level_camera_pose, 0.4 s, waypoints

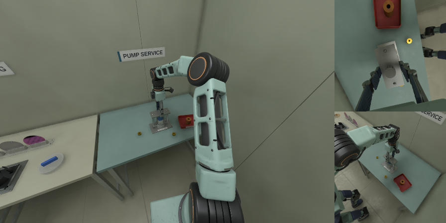R -53 531 604, 0 100 0, 37 0 -93, 61. Base. Camera 691, 0 66 75, 100 0 0
R487633401500600500537500407061 B500500500

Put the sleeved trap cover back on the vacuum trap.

R487634401500600500537500407052
